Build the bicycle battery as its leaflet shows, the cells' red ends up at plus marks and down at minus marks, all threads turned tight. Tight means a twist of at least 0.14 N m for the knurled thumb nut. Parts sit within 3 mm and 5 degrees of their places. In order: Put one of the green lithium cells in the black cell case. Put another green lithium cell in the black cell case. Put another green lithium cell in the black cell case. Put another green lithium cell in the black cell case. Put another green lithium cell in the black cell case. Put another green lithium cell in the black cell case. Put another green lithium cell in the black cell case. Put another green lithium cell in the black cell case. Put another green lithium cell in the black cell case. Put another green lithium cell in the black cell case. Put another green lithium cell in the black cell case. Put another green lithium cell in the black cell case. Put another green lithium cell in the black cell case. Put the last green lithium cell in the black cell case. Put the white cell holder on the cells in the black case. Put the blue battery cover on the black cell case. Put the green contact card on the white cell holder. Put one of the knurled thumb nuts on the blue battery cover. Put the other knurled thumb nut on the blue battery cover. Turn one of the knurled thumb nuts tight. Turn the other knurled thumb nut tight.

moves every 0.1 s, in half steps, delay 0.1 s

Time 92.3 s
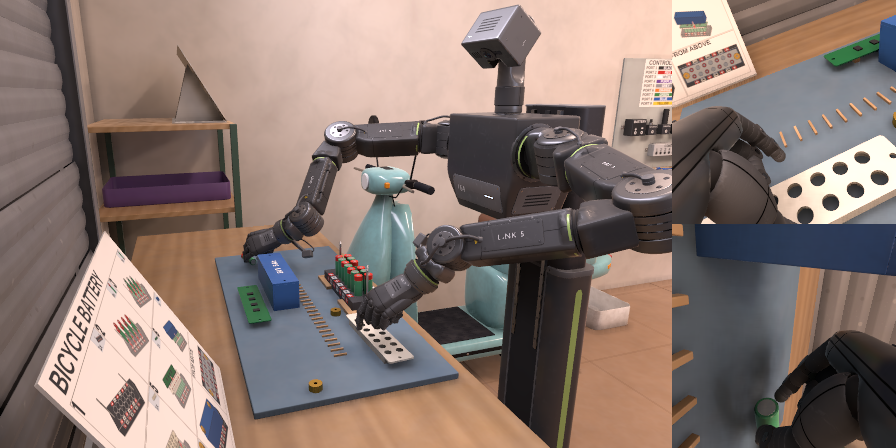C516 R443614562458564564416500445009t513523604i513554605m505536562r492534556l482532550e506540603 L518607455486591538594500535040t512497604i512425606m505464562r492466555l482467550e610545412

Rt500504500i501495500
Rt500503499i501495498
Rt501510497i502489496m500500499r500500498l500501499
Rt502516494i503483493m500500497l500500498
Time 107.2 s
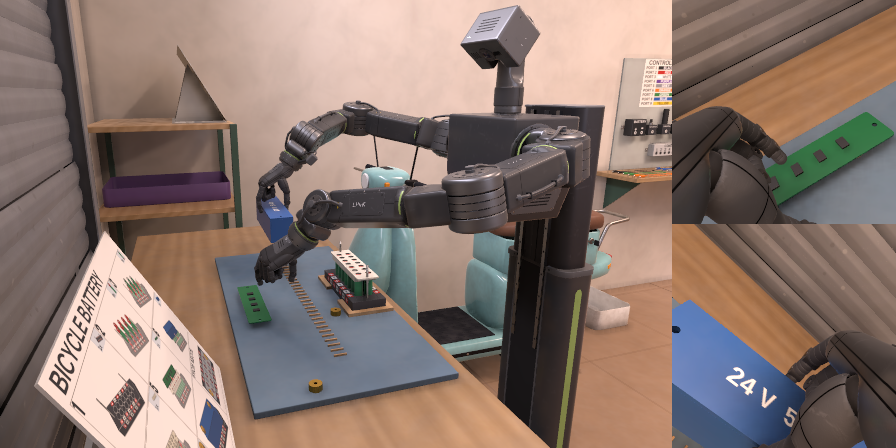C516 R459576561500600500405500470035t512506605i513570605m505538553r491535547l482535543e520524634 L462602492492593536597498525035t513494605i512428605m505464563r492466556l482467550e551549443

R502496506500500500500 L453534516505492506500
L480516507
hold
hold
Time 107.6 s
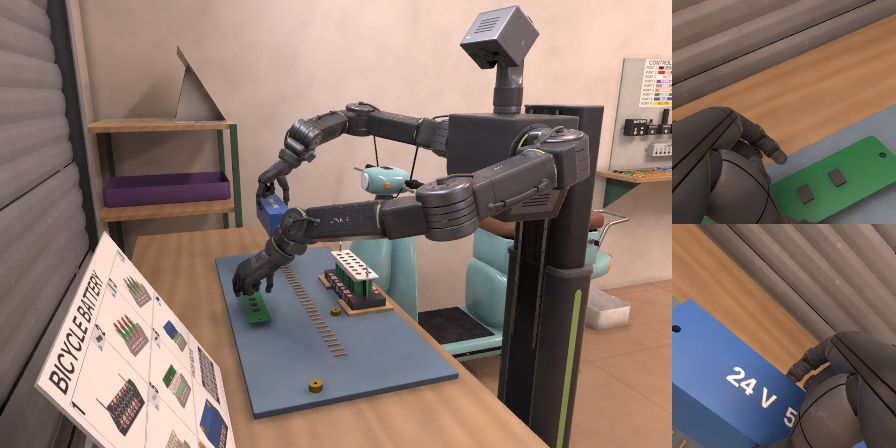C516 R458576563500600500405500470035t512506605i513570605m505538553r491535547l482535543e521524635 L454608495489591539596499529035t513494605i512428605m505464563r492466556l482467550e547553450

hold
hold
R502498499
L503500497
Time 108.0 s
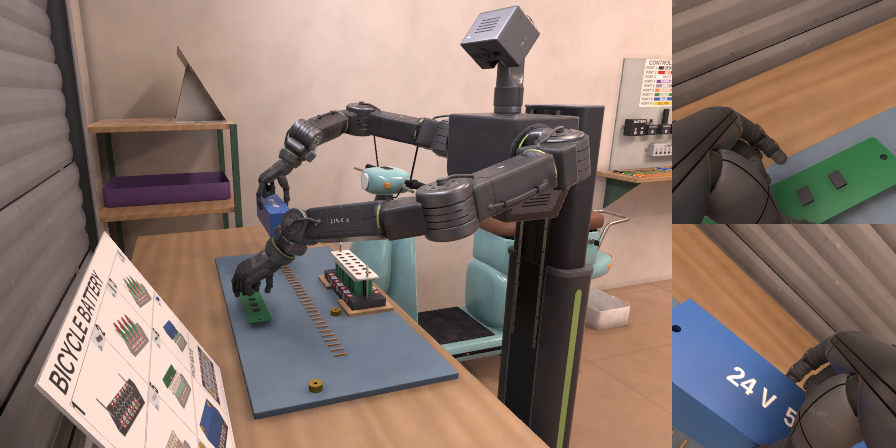C516 R458575563500600500405500470035t512506605i513570605m505538553r491535547l482535543e521524635 L453608495488591539596500529035t513494605i512428605m505464563r492466556l482467550e547553450

R502498496 L502498496
hold
L503498497
hold
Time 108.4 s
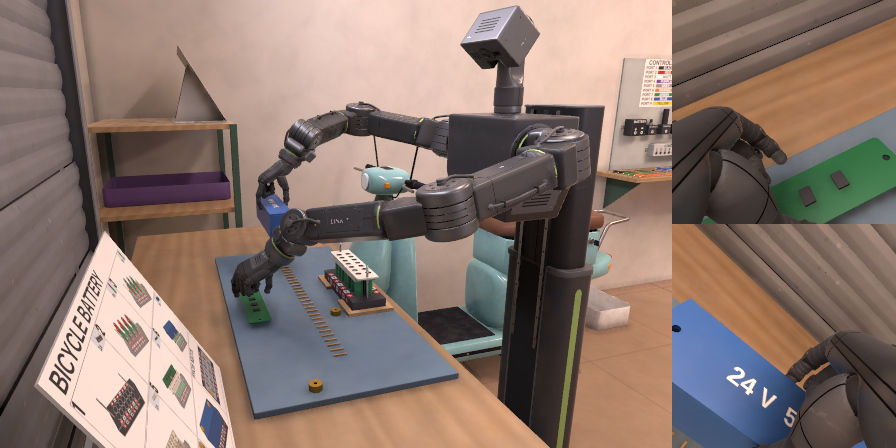C516 R458576563500600500405500470035t512506605i513570605m505538553r491535547l482535543e521524634 L453608495488591539596500529035t513494605i512428605m505464563r492466556l482467550e547553450

hold
Li500499500
Lt500504500i500495500
Lt500510500i500490500
Lt500513500i500485499
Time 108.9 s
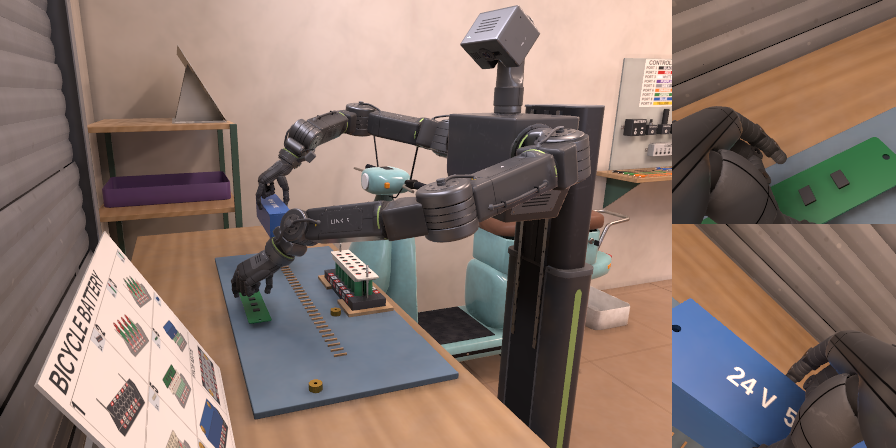C516 R458576563500600500405500470035t512506605i513570605m505538553r491535547l482535543e521524634 L453608495488591539596500529039t513496605i512425606m505464563r492466556l482467550e547553450

Lt500512498i500490499
Rt502519498r500501500 Lt500508498i500493498
hold
Lt500502500
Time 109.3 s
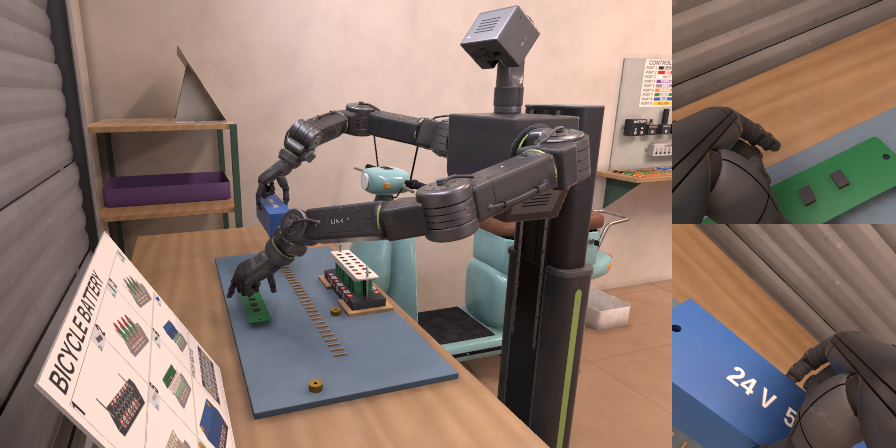C516 R458576563500600500405500470035t513506605i513570605m505538553r491536547l482535543e521524634 L453608495488591539596500529058t513509603i512413604m505464563r492466556l482467550e547553450

hold
hold
Lt500492502i500503501
L503498500500502500500t500489498i500508496
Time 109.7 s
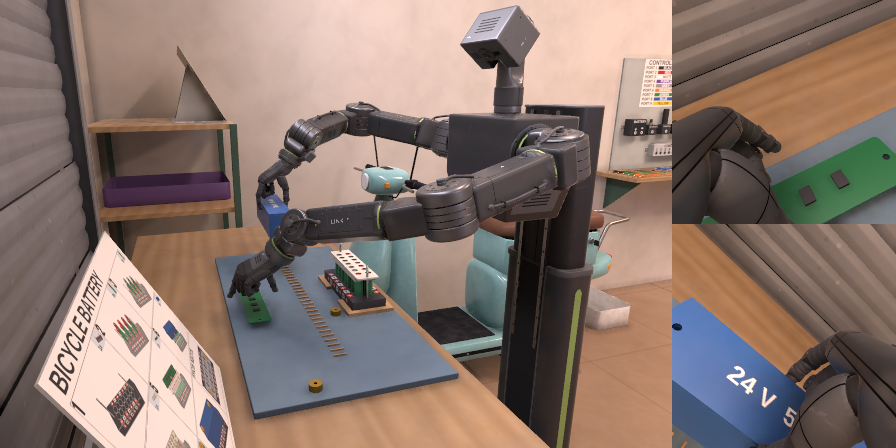C516 R458576563500600500405500470035t513506605i513570605m505538553r491536547l482535542e521524634 L453608495488591539596500529057t513509604i512415605m505464563r492466556l482467550e547553450

Lt500487493i500512491
L504498499500500500500t500490489i500509488
Lt500495498i500501501m500500499r500500499
Lt500499497i500499498
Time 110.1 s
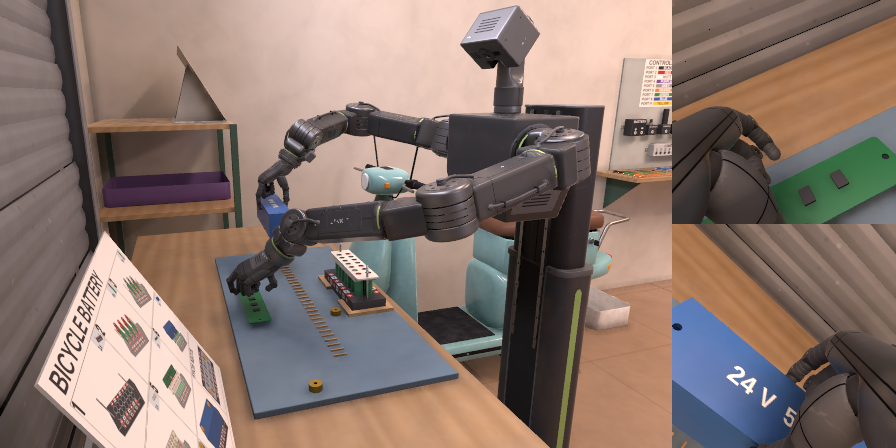C516 R458576563500600500405500470035t513506605i513570605m505538553r491536547l482535542e521524634 L453608495488591539596500529036t513494596i512427597m505464563r492466556l482467550e547553450

Lt500498498i501502498
L502498499t500495497i501507496m500500498r500500498l500500499
Lt500499497i500500498m500500501r500500501l500500501
Lt499500500i499500500m500500501r500500501l500500501
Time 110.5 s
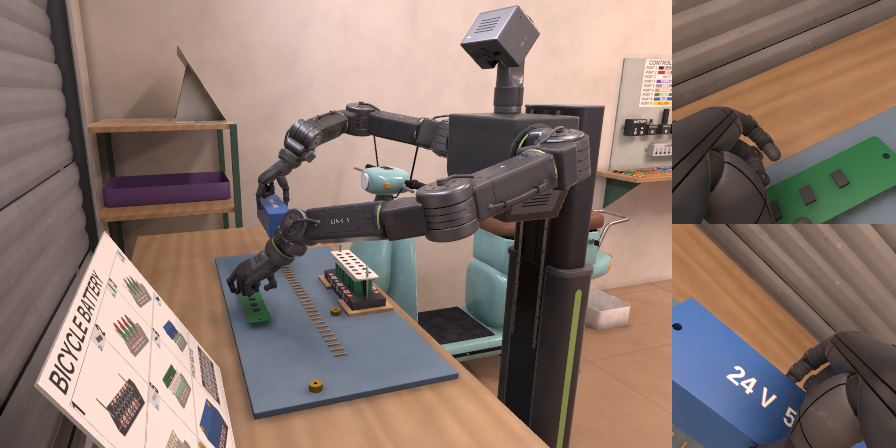C516 R458576563500600500405500470035t513506605i513570605m505538553r491536547l482535542e521524634 L453608495488592539596500529031t513491594i513431595m505464561r492466555l482467550e547553450

L503502500t500502499i500498499
L504526499i500499499
L504550499t500501499
L504546499
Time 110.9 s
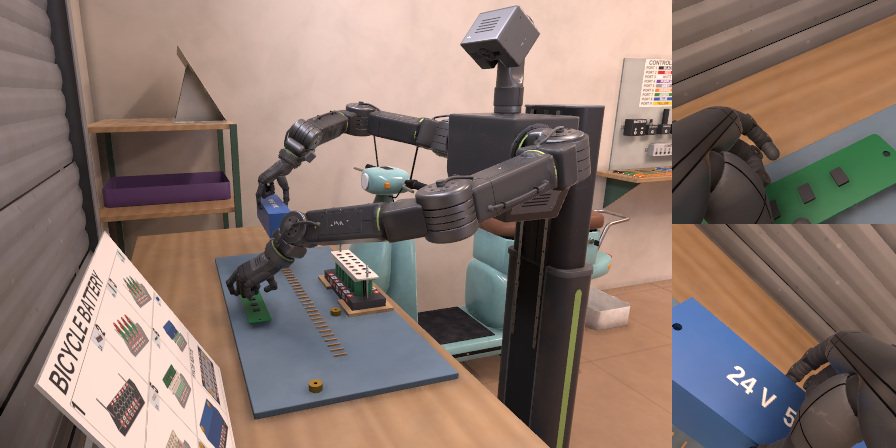C516 R458576563500600500405500470035t513506605i513570605m505538553r491536547l482535542e521524634 L453612495488592539596500529034t513493593i513428594m505464562r492466556l482467550e547555451

Lt500499499i500502497
Lt500494497i500505497
L504500499
Li500504499
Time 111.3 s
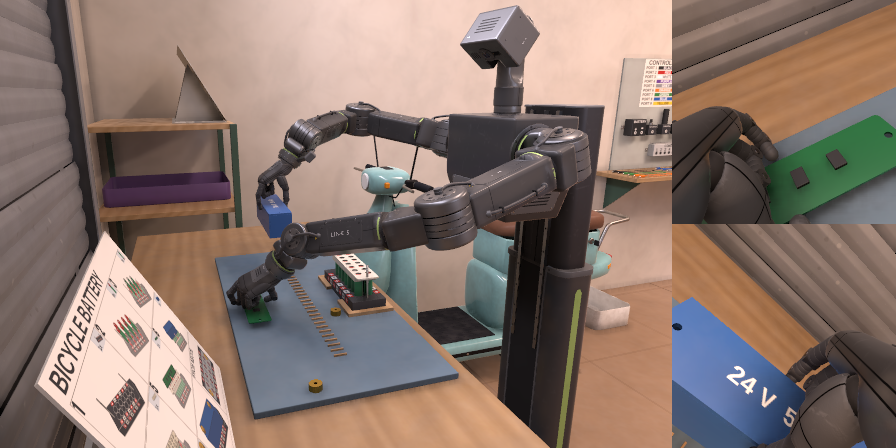C516 R458576563500600500405500470035t513506605i513570605m505538553r491536547l482535542e521524634 L453615495488591539596500529028t513488591i513432591m505464562r492466556l482467550e547557452

Lt501495499i501505500
Lt500499500i500501500
Lt500496500i500503500m500500498r500500498l500500498
Li500504499m500500497
Lt500495499r500500497
Lm500500497l501500498
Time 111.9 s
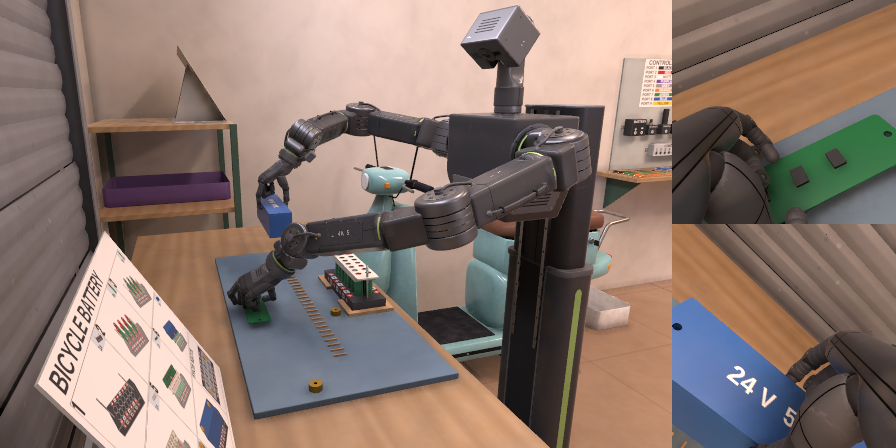C516 R458576563500600500405500470035t513506605i513570605m505538553r491536547l482535542e520524634 L454615495488591539596500529025t513487591i513434591m505464560r492466554l482467549e547557452

L504494499r500500498
L504470499m500500497r500500498l500500498
L513440502r500500498l500500498
Rt500519498 L547418512t500495499i501506499m500500497r500500498e517456455
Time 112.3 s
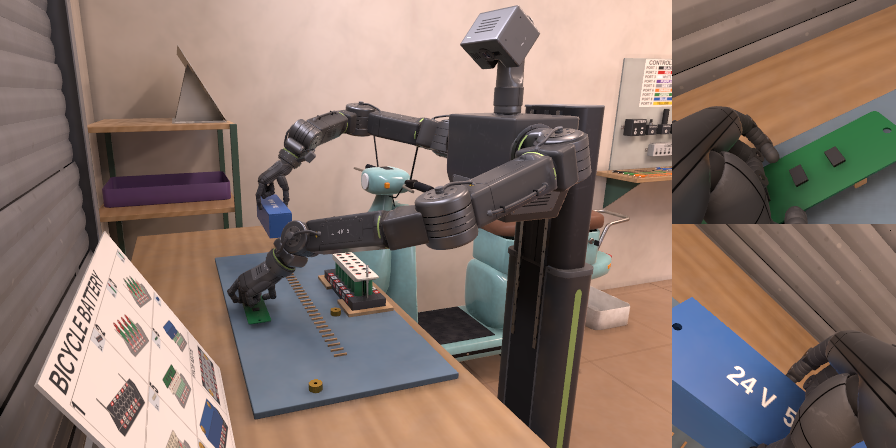C516 R458576563500600500405500470035t513506605i513570605m505538553r491536547l482535542e520524634 L454611495488591539596500529025t513486590i513434591m505463557r492466551l482467546e548555450

L589414527e532456436
L622420536m500500498r500499498l500499498e543458427
L636428540502500499500
L641438543m500499499r500499498
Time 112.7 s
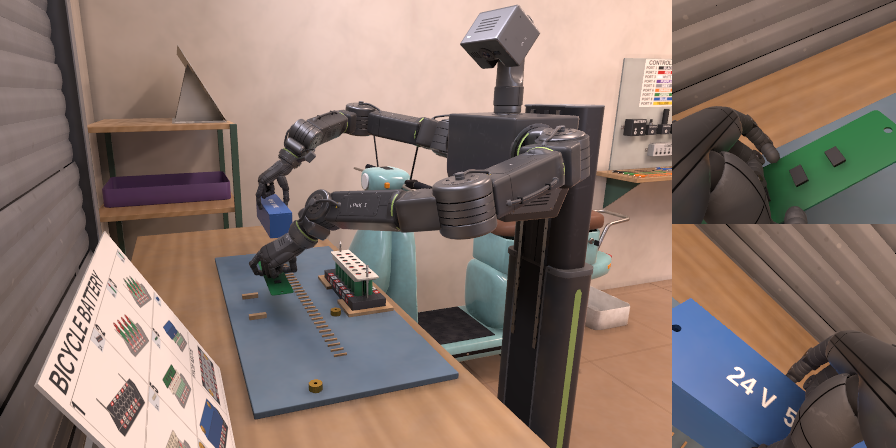C516 R458576563500600500405500470035t513506605i513570605m505538553r491536547l482535542e521524634 L471597500487591538595501530025t513486590i513434592m505463554r492466549l482466544e554548438

L642442545
L644448546e533484464
L642454545e525482474
L624470539m500500499r499499499l500499499e516488484
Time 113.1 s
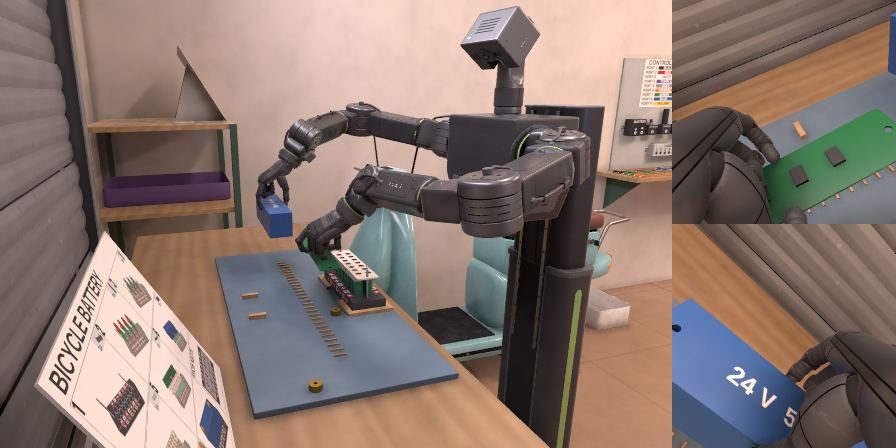C516 R458575563500600500405500470035t513506605i513570605m505538553r491536547l482535542e520524634 L496588508487591539595501530025t513486590i513434592m505463554r492465548l482466544e561545431

L600484531e506484492
L561496519e500484497
L531498508e500490497
Le500498500
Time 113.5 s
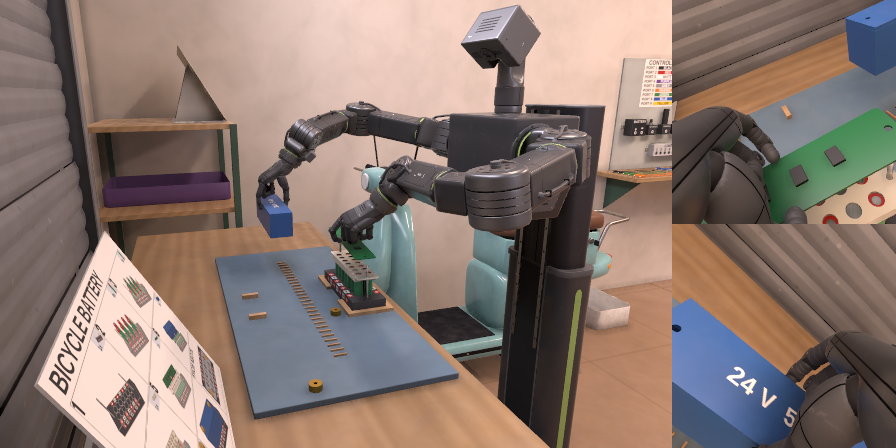C516 R458576563500600500405500470035t513506605i513570605m505538553r491536547l482535542e520524634 L508586512488591539595500530025t513486591i513434592m505463553r491464547l482465543e562543430

hold
hold
L504502502494500500500e489486509
L504504502490500498500e483478514
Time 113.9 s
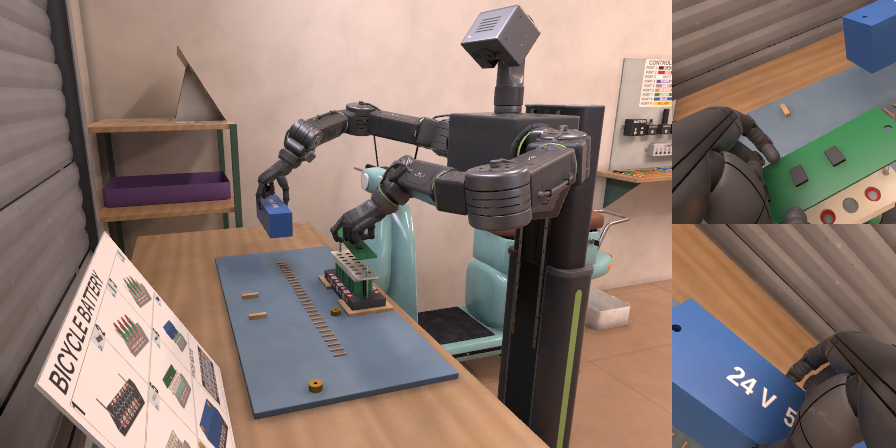C516 R458576562500600500405500470035t513506605i513570605m505538553r491536547l482535542e520524634 L509586512488592538596500530025t513486591i513434592m505463553r491464547l482465543e561543430

L505506503486500496500
L504508502486498496500e479472518
L504518502e481474518
L503528500e489480512
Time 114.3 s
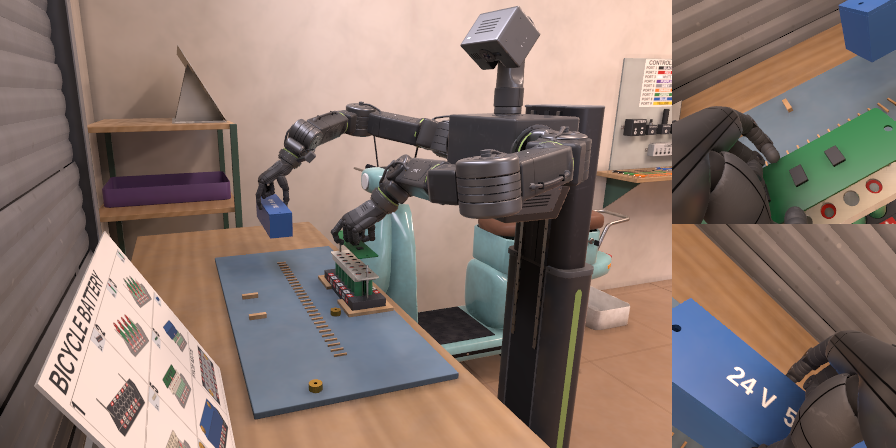C516 R458576563500600500405500470035t513506605i513570605m505538553r491536547l482535542e520524634 L509588513490594531595500530025t513486591i513434592m505463553r491464547l482465543e558538433

L503524500e492490509
hold
hold
hold
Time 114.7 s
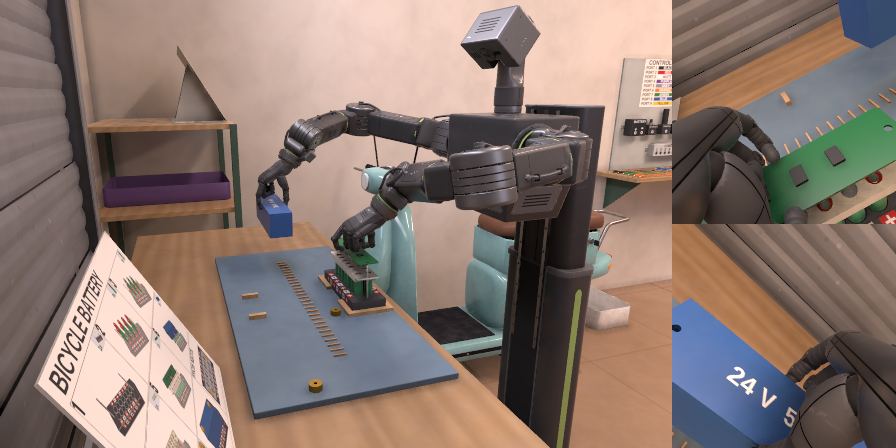C516 R458576563500600500405500470035t513506605i513570605m505538553r491536547l482535542e520524634 L509591513490595531595500530025t513486591i513434592m505463553r491464547l482465543e557537434

hold
L502500499
L502502499498500501500e498494501
L502506499e495484504
L502506499e495482504
L503508500e495486504
